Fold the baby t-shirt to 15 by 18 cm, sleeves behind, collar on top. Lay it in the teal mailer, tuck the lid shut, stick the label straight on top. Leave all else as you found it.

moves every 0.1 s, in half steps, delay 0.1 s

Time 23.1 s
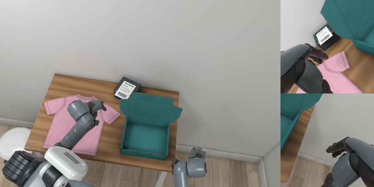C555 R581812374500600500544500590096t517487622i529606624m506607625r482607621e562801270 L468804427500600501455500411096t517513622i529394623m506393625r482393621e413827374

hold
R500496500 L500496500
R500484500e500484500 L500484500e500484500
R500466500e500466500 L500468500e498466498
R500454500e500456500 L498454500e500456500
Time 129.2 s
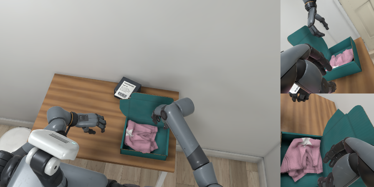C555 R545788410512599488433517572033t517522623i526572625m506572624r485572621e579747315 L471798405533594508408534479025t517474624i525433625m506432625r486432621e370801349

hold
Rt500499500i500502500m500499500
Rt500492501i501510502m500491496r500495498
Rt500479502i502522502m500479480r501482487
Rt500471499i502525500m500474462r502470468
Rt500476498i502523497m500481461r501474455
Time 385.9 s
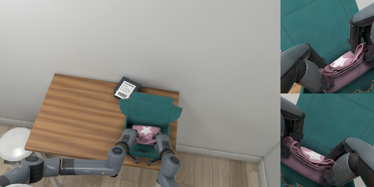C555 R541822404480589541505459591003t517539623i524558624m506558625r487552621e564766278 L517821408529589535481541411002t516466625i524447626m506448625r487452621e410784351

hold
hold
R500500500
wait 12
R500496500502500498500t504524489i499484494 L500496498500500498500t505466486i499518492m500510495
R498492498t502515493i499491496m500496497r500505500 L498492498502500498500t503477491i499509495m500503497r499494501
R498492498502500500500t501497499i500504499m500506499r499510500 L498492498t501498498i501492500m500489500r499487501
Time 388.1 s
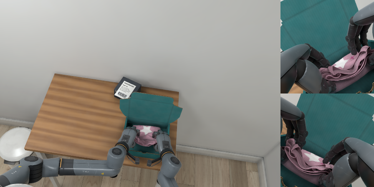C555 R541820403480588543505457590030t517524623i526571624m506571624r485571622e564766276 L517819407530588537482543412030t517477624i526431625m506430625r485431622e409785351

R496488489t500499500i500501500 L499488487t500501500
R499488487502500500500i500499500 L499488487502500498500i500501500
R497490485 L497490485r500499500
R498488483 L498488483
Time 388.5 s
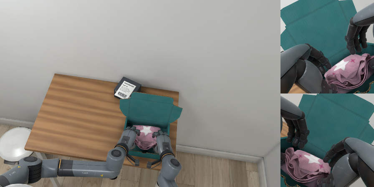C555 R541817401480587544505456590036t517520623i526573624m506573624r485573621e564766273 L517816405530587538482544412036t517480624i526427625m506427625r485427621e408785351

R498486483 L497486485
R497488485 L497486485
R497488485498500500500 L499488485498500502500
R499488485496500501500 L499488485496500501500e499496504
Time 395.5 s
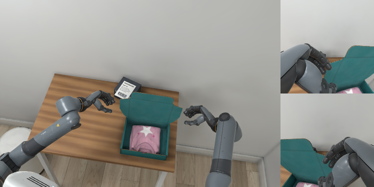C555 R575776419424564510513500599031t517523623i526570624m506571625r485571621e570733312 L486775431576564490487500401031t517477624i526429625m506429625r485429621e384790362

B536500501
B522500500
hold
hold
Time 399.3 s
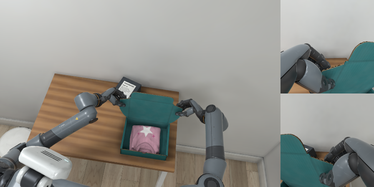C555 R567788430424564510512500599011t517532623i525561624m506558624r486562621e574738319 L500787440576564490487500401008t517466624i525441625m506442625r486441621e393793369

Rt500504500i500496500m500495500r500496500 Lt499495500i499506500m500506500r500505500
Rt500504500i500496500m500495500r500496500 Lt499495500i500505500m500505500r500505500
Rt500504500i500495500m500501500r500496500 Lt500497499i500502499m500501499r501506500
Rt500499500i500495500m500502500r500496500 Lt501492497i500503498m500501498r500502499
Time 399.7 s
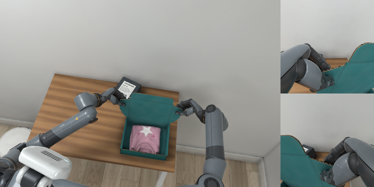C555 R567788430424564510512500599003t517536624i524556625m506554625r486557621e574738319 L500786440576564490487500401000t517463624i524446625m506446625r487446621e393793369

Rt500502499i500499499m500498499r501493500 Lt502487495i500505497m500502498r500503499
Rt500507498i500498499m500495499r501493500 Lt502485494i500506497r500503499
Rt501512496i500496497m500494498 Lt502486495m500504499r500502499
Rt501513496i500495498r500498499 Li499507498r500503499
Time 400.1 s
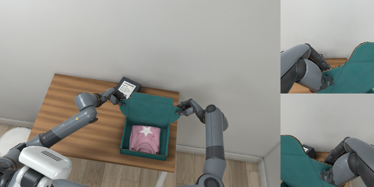C555 R567788430424564510512500599001t517536623i524554624m506553625r487551621e574738319 L500787440576564490487500401000t517461623i524446624m506446624r487447622e393793369

Rt501513496i500494498m500496498r500497499
hold
Rr500498499
Rr500497499
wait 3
Re500516498
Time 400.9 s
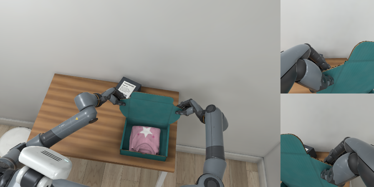C555 R567788430424564510512500599000t517538623i524553624m506552624r487550622e574738319 L500787440576564490487500401000t517461623i524447625m506447625r487448621e393793369

Re500530492
Re498538489
Re496540491
Re495540495
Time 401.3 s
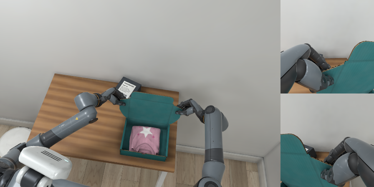C555 R567788430424565509512500599000t517538623i524553624m506552624r487550622e573744318 L500787440576564490487500401000t517462623i524447625m506447625r487448621e393793369

Re493540496
R500500500e490544498
Re488544499
Re484546501
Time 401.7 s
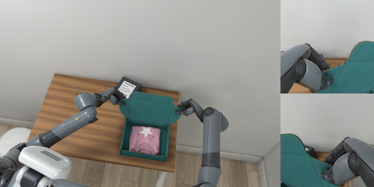C555 R567788430424564509512500599000t517538623i524553624m506552624r487550622e571755317 L500787440576564490487500401000t517461623i524447625m506447625r487448621e393793369

R501500496500510500500e489544485 L499500496500492500500m500503498r500503498
R500500492500524500500t502512496i500495498r500496498e504524454 L500500492500478500500
R499500485500534500500e514504434 L499500485500466500500
R499500484500538500500 L499500484500462502500e526518473
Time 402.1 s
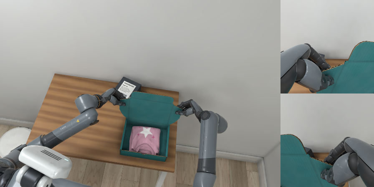C555 R567788429426565518524500597000t517538623i524553624m506552625r487551622e571761309 L500787439577564499498500400000t517462623i524447625m506447624r487447621e396796365

R497500487500538500500 L501500486500464502500e519508488
R494500489500536502500 L502500490500464500500e515500499
R492500490500536502500 L503500488500462500500e517496506
R490500490500536502500 L505498487500464500500e520492511
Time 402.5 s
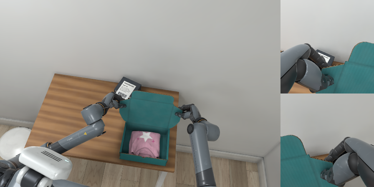C555 R567788427434565538550500586000t517537623i524553624m506552625r487551622e574755296 L500787437574565520526500404000t517462623i524447625m506446624r487446621e400797364

R488500489500536502500 L509498488500464500500e525488516
R486500491502536502500 L511500486500464500500e531484519
R485500493502536502500 L511500486498464498500e535482520
R485500493500538502500 L513500488498464498500e540478521
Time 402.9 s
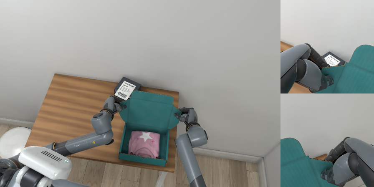C555 R565788425447565554571500570000t517538623i524553624m506553625r487552622e572762290 L500787435565564540552501415000t516461623i524447625m506446624r487445622e406794367

R485502493500538502500 L515500489500464500500e547474520
R485502495502538502500 L515500489500464500500e555476512
R488502497502530502500 L514502493498472500500t503488496e546484504
L509502496
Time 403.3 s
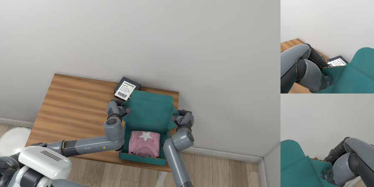C555 R563787424464564567588499548000t517538623i524554624m506552624r487551622e566774291 L502786433552564557573501432000t516461623i524446625m506446624r487446622e415789370

R496502501500504502500
hold
hold
hold
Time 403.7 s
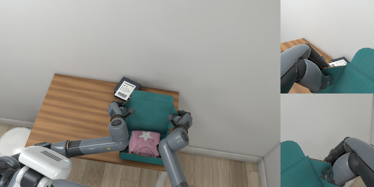C555 R563787424466564569589499545000t517538623i524554624m506552624r487551621e565775291 L502786433550564558575500434000t517461623i524446625m506446624r487446621e416789370

R495504495t502509497i500497499m500497499r500496498 L508502492t502491497i500505498m500503499r500504498
R490502488t501503499i500499499m500499499r500499499 L510502484t501497499i500502499m500501499r500501499
R492502488t500499500i500501500m500501500r500501500 L508502483t500501500i500499500m500499500r500499500
R496502489t500498500m500501500r500502500 L503502486t500502500m500499500r500498500
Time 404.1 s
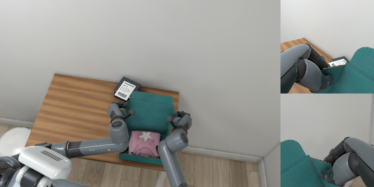C555 R562787422466564569589499545000t517538623i524555624m506553624r487551621e565775289 L502786430550564558575501434000t517461623i524445625m506445624r487445621e416790369

R498502489t500498500i500501500m500502500r500502500 L503502488t500503500i500499500m500498500r500498500
R496502489t500497500i500502500m500502500r500502500 L503502488t500503500i500498500m500498500r500499500
R494502489t500494500i501506500m500507500r499507500 L505500485t500506500i501493500m500494500r500496500
R493502486t500489500i501511500m500512500r499512500 L505500485t501512500i501488500m500489500r499491499
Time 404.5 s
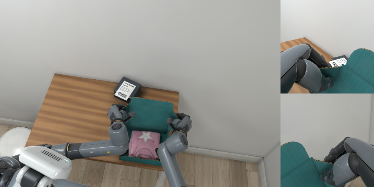C555 R561787419466564569589500545005t517535623i524557624m506556625r487556622e565775287 L502786428550564558575500434005t516465623i524444625m506443625r486440622e416790368

R488502489t500488500i501513500m500512499r499515498 L509500488t501516500i501487500m500488500r499490499
R488502491t500491500m500510500r499512498 L511500488t501512500m500491500r499492498
R487502493t500496500r499506499 L512500490t500503500r499492498
R485500495r500501500 L514500491
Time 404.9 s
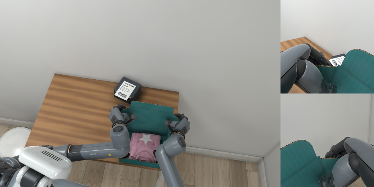C555 R559788417466564569589500545030t517523623i526570624m506569624r485572620e564776285 L505786425551564558575500434033t517480623i526430625m506430625r485429621e418791367

R484498497 L514500493r500497500
R484500499r500498500 L513500495r500502501
R484500501r500498500 L513500497r500504501
R485500501r500498500 L513500497
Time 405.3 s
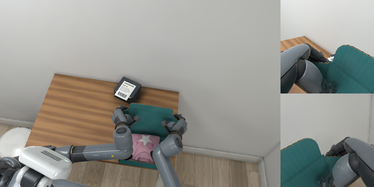C555 R555788417466564569589500545032t517522623i526570624m506571625r485572621e563777285 L508786424551564557575500434032t517478623i526430625m506429625r485426621e420790367

R487500501r500498500e501498504 L513500497r500503500e508490508
R487500501 L513500499t500499500r500503500e505486513
Rr500497500 Lr500504500e504492509
hold
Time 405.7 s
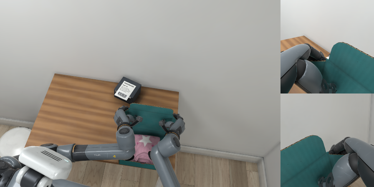C555 R553787417466564569589500545032t517522623i526570624m506571625r485574621e563778286 L510786423550564558575500434032t517477623i526430625m506429625r485427621e422788368

R496500501r500495500
Rr501494499 Lr500505499
R498500500r501493499 L502500498m500501500r501506499
R503500495500498500500 L495500495500502500500
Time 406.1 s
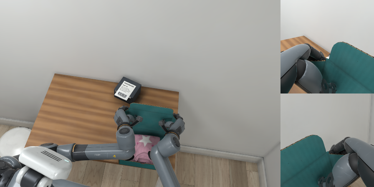C555 R553787417466564569589500545032t517522623i526570624m506571625r485573622e563778286 L510786423550564557575500434031t517477623i526430625m506429625r485427621e422788368

R510500490500496500500r501493499 L485500493500504500500r501506499
R520500484500494500500 L477500491500506498500r500505499
R527500481500492500500t500501500 L472500488500508500500t500499500
R527500481500492500500r500500499 L470500487500508500500m500499500
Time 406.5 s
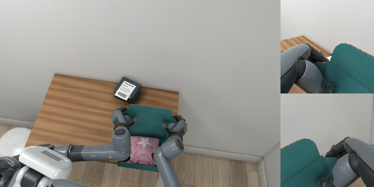C555 R556788414463564567588500548032t517522623i526570624m506571625r486567621e564776282 L507787422553564556572500431032t517478624i526430625m506430625r486432621e418790368

R525500481500492500500r500504500 L470500489500506500500r500501500
R522500482498494500500 L473500490500506500500r500497500
R519500488498496500500 L479500491500506500500
R511500494500496500500 L489500495r500497500
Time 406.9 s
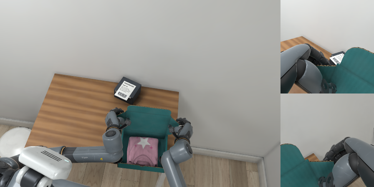C555 R562787410459564565585500553031t517523623i526570624m506571625r485570621e566769276 L500786419556564552568500427032t517477624i526430625m506429625r485431621e409793367

Rr500501500
L500500500
hold
R498498500 L498500500
R495498497 L493500494500502500500
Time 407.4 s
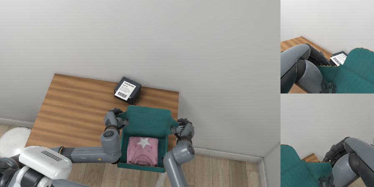C555 R562788410458564564584500554031t517523623i526570624m506571625r485571621e566769275 L500786419556564552568500427032t517477624i526430625m506429625r485430621e409793367

R493500496500498500500e503490495 L486500491500504500500
R493500496500494500500e505486495 L484498488500504500500
R495500497e503492497 L486500489500504500500
R497500497500498500500 L492500492
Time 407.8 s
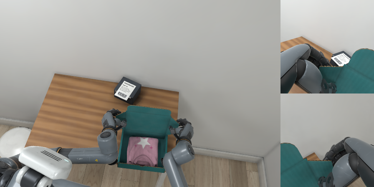C555 R561788409457564563583500556031t517523623i526570624m506571625r485571621e567767275 L497786417557564551566500425032t517477624i526430625m506429625r485429621e406794366

hold
L500500500
hold
Rt500503500i500498500m500497500r500498500 L500500500t500497500i500504500m500503500r500502500
Rt500505500i500496500m500495500r500496500 Lt500495500i499506500m500505500r500504500
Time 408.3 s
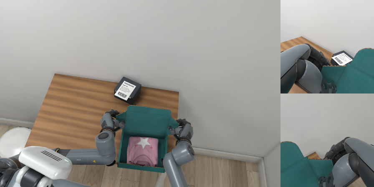C555 R560788409456564563582500557031t517523623i526570624m506571625r485571621e567767274 L496787416558564550565500424032t517477624i526430625m506429625r485429621e405795366

Rm500495500r500496500 Lt500495500i499506500m500505500
Rt500504500i500496500m500495500r500496500 Lt500495500i499507500m500505500r500504500
Rt500504500i500496500m500495500r500496500 Lt500496500i499507500m500505500r500504500
Ri500496500m500495500r500496500 Lt500496500i499507500m500505500r500504500
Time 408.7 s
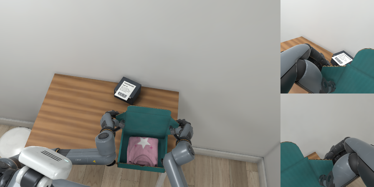C555 R560788409457564563582500557022t517528623i525566624m506566625r486567621e567767274 L496787416558564550565500424020t517472624i525436625m506434625r486434621e405795366

Rt500504500i500496500m500500499r500501500 Lt500496500i499507500m500500499r500499500
Rt500504500i500496500 Lt500496500i499507499m500499499
Rt500504500i500496500m500502500 Lt500496500i500504499
Rt500504500i500496500 Lt500495500i500501499
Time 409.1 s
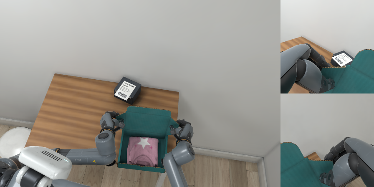C555 R560788409457564563582500557013t517533623i525561624m506564624r486566621e567767274 L496787416558564550565500424010t517467624i524445625m506436624r486434621e405795366

Rt500504500i500496500 Lt500495500
Rt500504500i500496500 Lt500495500
Rt500504500i500495500 Lt500495500
Rt500504500i500501500 Lt500498499i500502499
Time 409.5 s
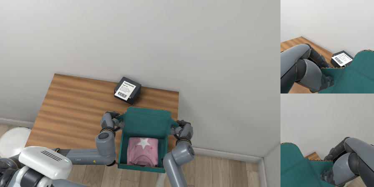C555 R560788409457564563582500557008t517537624i524557625m506565625r486567621e567767274 L496787416558564550565500424006t517462624i524445625m506435624r486434621e405795366

Rt500504500 Lt501493497i500505498m500502500
Rt500501499i500497499m500499499 Lt502488495i499508497m500503499r500502500
Rt501506497i499493498m500497499 Lt502486495i499509497m500504499
Rt501512495i499490497m500495498r500499500
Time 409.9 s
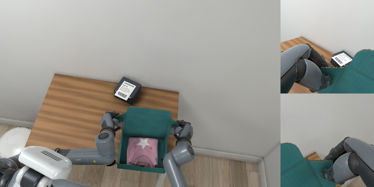C555 R560788409457564563582500557004t517540623i524557625m506564624r486567621e567767274 L496787416558564550565500424001t517460623i524446624m506438624r486433621e405795366

Rt502514495i499491497r500498500 Lr500503499
hold
Lt502487495i499509496
Ri499491497r500498500
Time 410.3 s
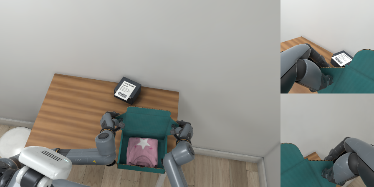C555 R560788409456564563582500557000t516542623i524555625m506562624r486565621e567767274 L496787416558564550565500424000t517459623i524446624m506439624r486434621e405795366

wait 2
R500500502500502500500 L500500502
R501500504 L501500504500498500500e505494507
R501500506500504500500 L503500507500494500500
R500500508500506500500 L505500507500494500500
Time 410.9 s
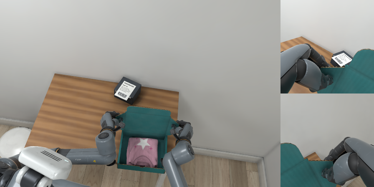C555 R561788409457564563583500556000t516542623i524555625m506562624r486565621e567768275 L497786417557564551566501425000t517459623i524446624m506439623r486434621e406794367

R500500508500506500500 L505500507500494500500
R498500508500506500500 L504500509500494500500
R498500508500506500500 L504500509500494500500
R500500510500506500500 L506500510500494500500
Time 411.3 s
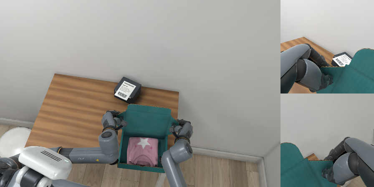C555 R561788411460564565585500552000t516542623i524555625m506562624r486565621e566770277 L497786418555564553569501428000t516459623i524446624m506439623r486434620e408793367

R500500510500508500500i499490496r500498499 L508500512500492500500
R498500510500508500500 L506500511500492500500
R498500510502508500500 L506500511500492498500
R497500512502508500500 L508500512500492498500
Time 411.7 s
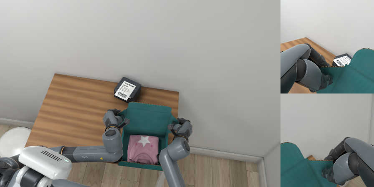C555 R561787413464565567588500547000t516542623i524555625m506562623r486564621e565774281 L498786421551564557574501432000t516459623i524445624m506439623r486434620e412792367

R497500512500508500500 L508500512500492500500t503489496m500502499
R497500512500508500500 L508500512500492500500
R497500512500508500500 L508500512500492500500
R497500512500506500500 L510500512500492500500
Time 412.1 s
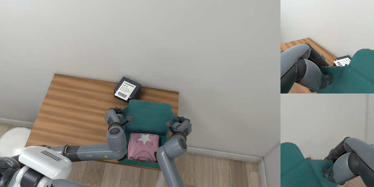C555 R561787416469564570591500541000t516542622i524555625m506562623r486564620e564777284 L500786424548564560578500437000t517459623i524445624m506439623r486434620e416791368

R497500512500506500500 L510500512500494500500
R497500514502508500500 L510500512500494500500
R495500513502508500500t503510496i499489496r500499500 L508500510500492498500
R495500511500508502500 L508500510500492498500
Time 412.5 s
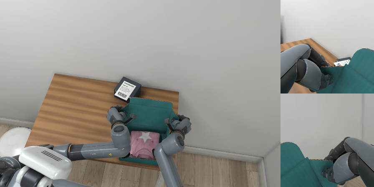C555 R561787418473564571593499536000t516543622i524556625m506562623r486564620e563779287 L501786426545565562581501441000t517458622i524445624m506439623r486434620e419790368

R495500511500506502500 L510502510500494500500
R495500511500506500500 L510500510500494500500
R495500511500506500500 L508500510500494500500
R496500509500506500500 L508502510500494500500t503490497i499512496e513488507
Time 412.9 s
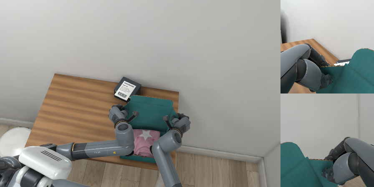C555 R561787421476564573595500531000t517543622i524556625m506562623r486565621e562781291 L502786429541564565584501446000t517458622i524445625m506439623r486434620e422788368

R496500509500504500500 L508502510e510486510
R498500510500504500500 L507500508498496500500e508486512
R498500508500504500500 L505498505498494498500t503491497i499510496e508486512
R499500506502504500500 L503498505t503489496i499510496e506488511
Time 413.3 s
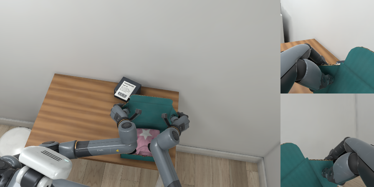C555 R561787423480565574596500527000t517542622i524555625m506562624r486565621e561782295 L503787431538565566586500450000t517459623i524446625m506439623r486434621e425785370

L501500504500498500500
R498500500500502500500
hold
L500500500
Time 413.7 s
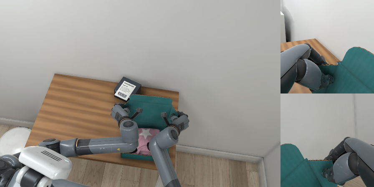C555 R561787423481564574597500525000t517542622i524555625m506562624r486565621e560783296 L504787432538564567587500451000t516459623i524446625m506439623r486434621e425784371

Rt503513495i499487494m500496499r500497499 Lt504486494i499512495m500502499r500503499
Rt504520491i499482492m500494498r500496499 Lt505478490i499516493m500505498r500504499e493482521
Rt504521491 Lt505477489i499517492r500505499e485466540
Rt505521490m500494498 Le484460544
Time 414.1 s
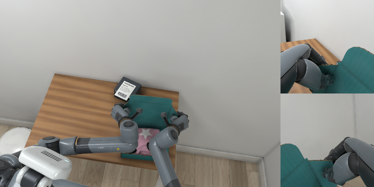C555 R561787423481564574597500525000t516543622i524555625m506561624r486564621e560782296 L504787432538564567587500451000t516458623i524446625m506440623r486434621e423780376

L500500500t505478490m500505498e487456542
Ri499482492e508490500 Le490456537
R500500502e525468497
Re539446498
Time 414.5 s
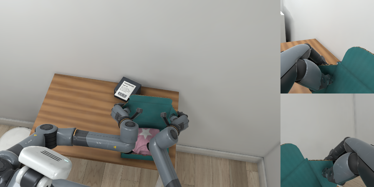C555 R561788423481564574597500525000t516543622i524555625m506561624r486564621e561782295 L504787432538564567587500451000t516458622i524446625m506440623r486434621e421773382

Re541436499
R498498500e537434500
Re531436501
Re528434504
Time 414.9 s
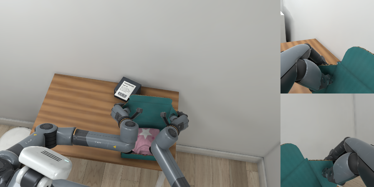C555 R561788423481564574597500525000t516543622i524555625m506561624r486564621e569768295 L504787432538564567587500451000t516458622i524446625m506440623r486434621e421773383

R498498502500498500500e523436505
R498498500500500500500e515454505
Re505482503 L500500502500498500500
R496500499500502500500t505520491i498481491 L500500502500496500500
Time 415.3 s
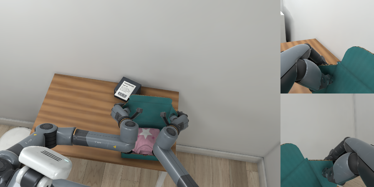C555 R561788423481564574597500525000t516543622i524555625m506561624r486564621e574756296 L504787432538564567587500451000t516458622i524446625m506440623r486434621e421773383

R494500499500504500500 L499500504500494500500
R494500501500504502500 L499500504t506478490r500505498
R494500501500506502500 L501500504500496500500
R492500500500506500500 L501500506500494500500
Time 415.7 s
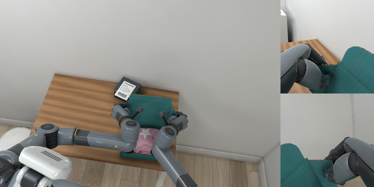C555 R560788423484565575598500521000t516543622i524555625m506561624r486564621e574757297 L504787432535564568589500454000t516458622i524446625m506440623r486435620e423772382

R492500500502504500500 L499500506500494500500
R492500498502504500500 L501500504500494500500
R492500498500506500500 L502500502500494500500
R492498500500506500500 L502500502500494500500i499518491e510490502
